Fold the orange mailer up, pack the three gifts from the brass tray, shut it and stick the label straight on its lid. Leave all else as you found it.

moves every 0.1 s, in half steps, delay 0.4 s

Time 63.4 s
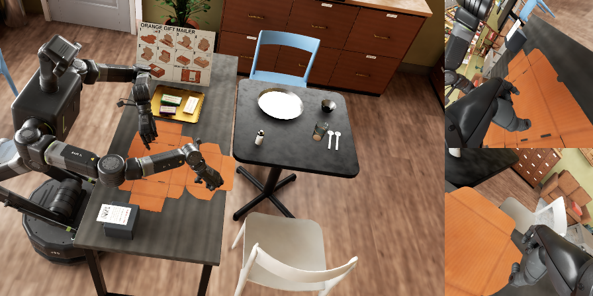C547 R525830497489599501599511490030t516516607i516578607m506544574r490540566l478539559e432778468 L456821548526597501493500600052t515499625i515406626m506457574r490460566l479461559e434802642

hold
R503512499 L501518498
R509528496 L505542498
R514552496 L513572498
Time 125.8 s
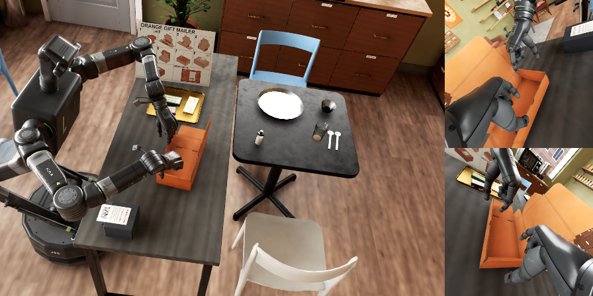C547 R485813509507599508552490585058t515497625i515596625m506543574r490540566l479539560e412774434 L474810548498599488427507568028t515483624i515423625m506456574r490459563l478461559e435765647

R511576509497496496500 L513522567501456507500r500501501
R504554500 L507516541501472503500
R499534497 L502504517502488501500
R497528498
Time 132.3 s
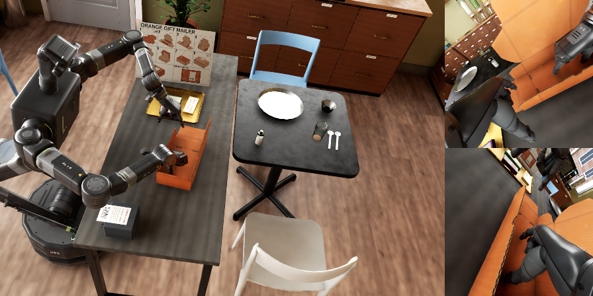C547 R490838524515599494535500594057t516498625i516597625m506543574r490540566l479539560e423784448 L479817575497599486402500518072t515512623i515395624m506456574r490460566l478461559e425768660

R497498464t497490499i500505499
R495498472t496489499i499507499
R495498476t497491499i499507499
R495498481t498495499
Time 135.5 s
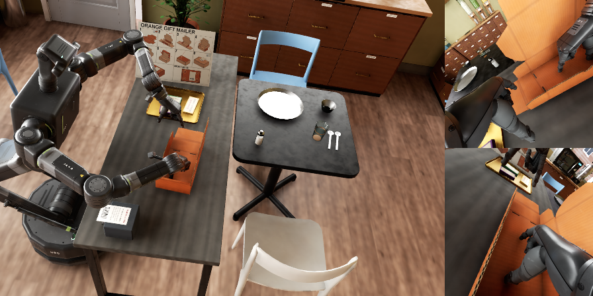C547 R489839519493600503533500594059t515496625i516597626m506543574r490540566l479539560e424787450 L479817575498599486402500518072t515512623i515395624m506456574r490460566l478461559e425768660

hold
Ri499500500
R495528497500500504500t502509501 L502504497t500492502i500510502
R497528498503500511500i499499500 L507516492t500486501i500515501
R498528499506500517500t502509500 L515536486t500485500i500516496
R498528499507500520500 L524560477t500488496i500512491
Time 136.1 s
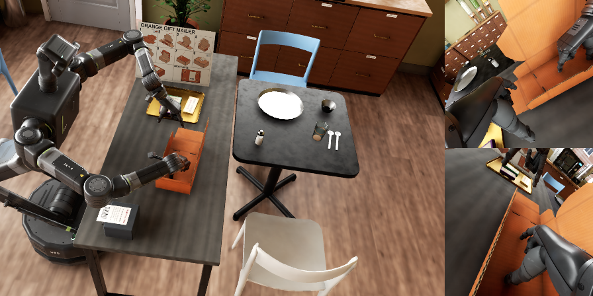C547 R489839519493600502533500594060t514496624i515598625m506543574r490540566l479539560e424787450 L479817575498599486402500518072t515512623i515395624m506456574r490460566l478461559e425768660

R498530499506502522500t503511501i500499500e511514525 L535570471500498500500t500491491i501512483
R498530499506502522500i500498500 L551544478t501488484i501506490
R497530501506500522500i500497501 L566514489i501504492e526502466
R496530503508500523500t503511502 L570502489i500501497e526496466
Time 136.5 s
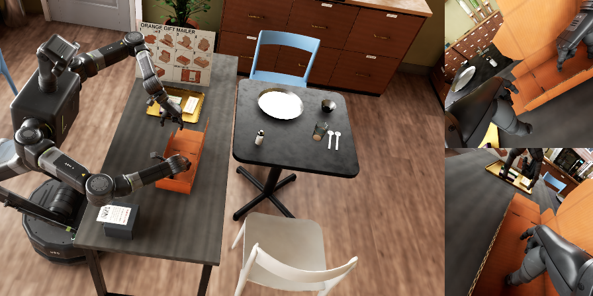C547 R489839519484599505533500594060t514495624i515598625m506543574r490540566l479539560e425788454 L481825572497599486402500518046t515496623i515414621m506456574r490460566l478461559e428771657

R495532502507502520500 L561504481t499499501i500502500e526500462
Rt503512502 L551508471t499497502i500504500m500500498r500500498l501500499
L537504459t500494502i501506500m500500497r500500497l501500497
Rt503513502 L518506451t501492500i501507499m500500497r500500497
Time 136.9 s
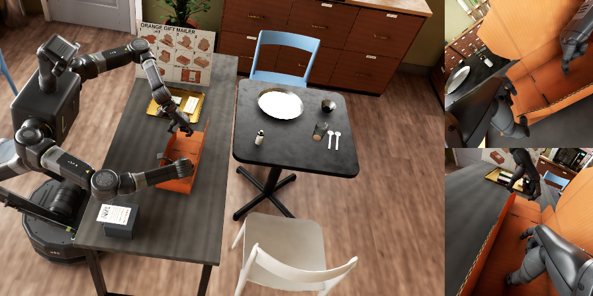C547 R490839519470595510533500594060t515496624i515597625m506543574r490540566l479539560e429789460 L494831569497599486401500517031t516485608i516422608m506456574r490460566l478461559e434773649

L504502445t500503500i499497500m500501500r500500499l501500500
Rt503514502i499498501 L488498443t500503496i499495499m500500503r500500502l500500502
Ri498498500 L478496442t500505496e519494462
L470498447t501502495r500500502
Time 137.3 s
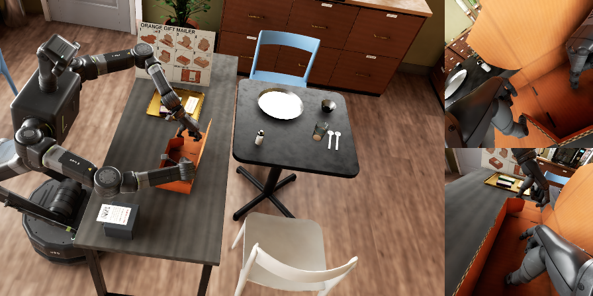C547 R490838519466593512534500594060t515495624i516597625m506543574r490540566l479539560e429789462 L502833561497599486401500517025t515481610i517427608m506456571r490460563l479461557e440774640

Rt503514501i498497500 L467502456l500500501
L468504468t502501498
Rt503515501 L471506479
L478508490
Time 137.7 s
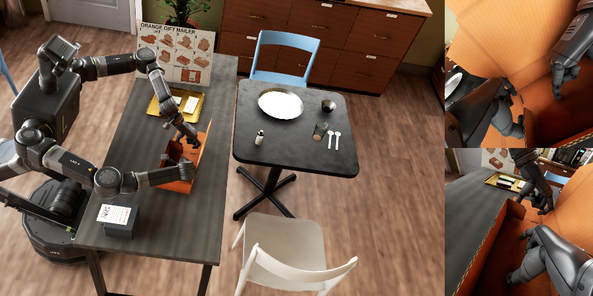C547 R490838519466593512534500594060t515496624i516597626m506543574r490540566l479539560e429789462 L499832551498599486401500517029t514484607i516423607m506456574r490460565l479461559e443774634

Rt503515502 L486508497t501503498
L489506499t502504499
Rt501514502 L500504512
L521502548t502505499
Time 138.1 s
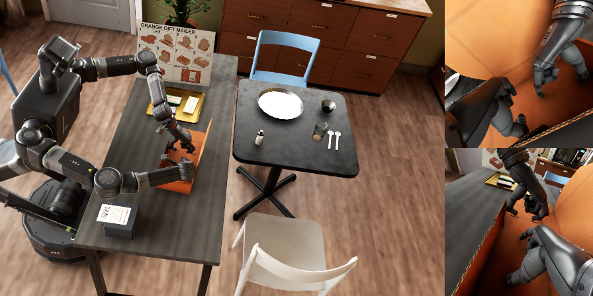C547 R490838519466593512533500594059t515496624i515597625m506543574r490540566l479539560e429789462 L493834544498599486401500517028t515482606i516422607m506456574r490460566l479461559e444775630

Rt498510501 L542498585501500498500e476496555
Rt495507500i497497500 L558490601499498490500e469494563
Rt494506500 L564490594496498482500t499500499e470502557
Rt493505500i497497500 L578502585497496477500t499499500e476516544
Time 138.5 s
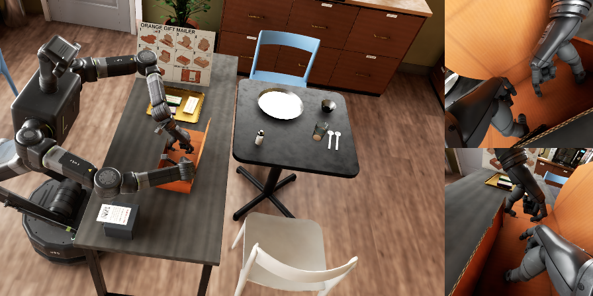C547 R489838519466593512533500594053t520502625i516597625m506543574r490540566l479539560e430789462 L493834548497599486401500517029t517484607i516422607m506456574r490460566l479461559e443776633

Rt493504500 L588512568496496475500e487524523
Rt492503500 L585514532498496476500t499500500e503524495
Rt491503500 L568514497499498481500
Rt490502500 L538508469
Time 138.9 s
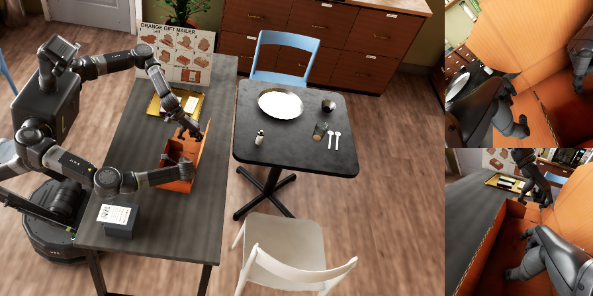C547 R489838519466593512534500594053t520502625i515596625m506543574r490540566l479539560e429789462 L507834567508598484402510515030t517484607i516422607m506456574r490460566l479461559e438776644

L503504463498498495500
Rt488501499i498499500 L466502471
R494532494i498500500 L443504487500500500500
Rt487500499 L432504494502502505500e485496526
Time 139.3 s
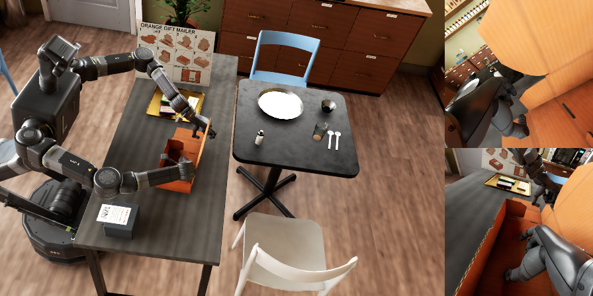C547 R489838520466593513534499594053t519501625i515595625m506543574r490540566l479539560e429790462 L522836569520596483404523514030t516484607i516422607m506456574r490460566l479461559e439780641

Rt487500499 L431502491503502511500e488488521
Rt486500499i499501500 L435498484503502520500e495480509
Rt486499499i499502500 L444498473503504527500
Ri500502500 L459494459505504528500
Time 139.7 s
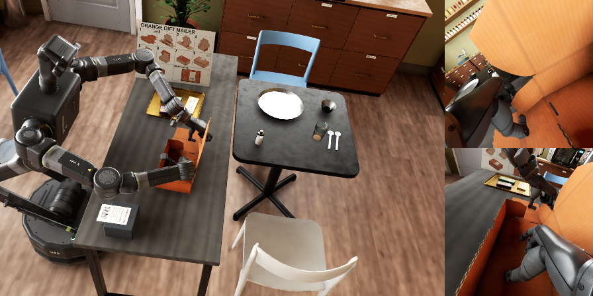C547 R489838520466593513534499594054t518500625i514594626m506543574r490540566l479539560e429790461 L512837566521596483404523513030t516484607i516422607m506456574r490460566l479461559e438782643

Rt485498499i500503500 L472492448504504525500
Rt485498498 L486490439503504515500
Rt484497497i500504499 L499490437
L507492442e522492448
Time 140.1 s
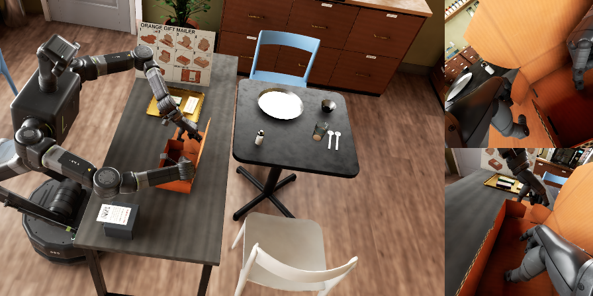C547 R489838520466593513535499594054t518500625i514594626m506543574r490540566l479539560e429789462 L501837563507599485402509515030t516484607i516422607m506456574r490460566l479461559e438779644

Rt486500498i500502499 L510494446500500500500
L513496457
Rt490504500 L515500469t501500500
Rt491505500i500498500 L512502484
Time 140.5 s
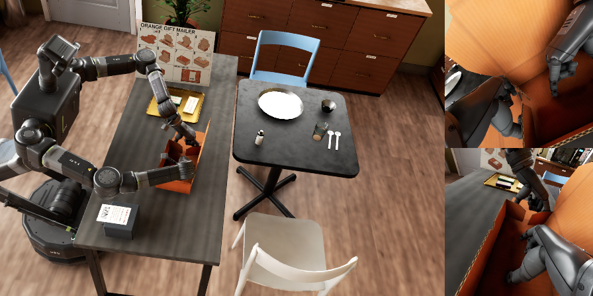C547 R489838520465593512535500594060t514495624i515597626m506543574r490540566l479539560e429789462 L498835551497599486401500517030t515484607i516422607m506456574r490460566l479461559e442777635

Rt492506500
Rt493506500i500497501 L505502496
Rt494507500 L503500502
Rt495508500i500496501 L498498520i500498501
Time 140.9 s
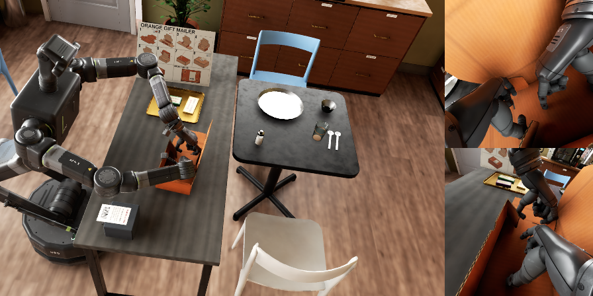C547 R489838520466593512535501594063t511493624i515599625m506543574r490540566l479539560e429789462 L501834543498599486401500517029t516484607i516423607m506456574r490460566l479461559e445776626

Rt495508501i500495501 L497496546502502501500
Rt496508501i500494501 L496490580504506497500i500498500e473490568
Rt496509501 L500486603505512496500e461486586
Ri499493501 L508484612508518491500i500500499e455488589
Rt496510501i499492501 L515488612509522489500i500501500e451494583
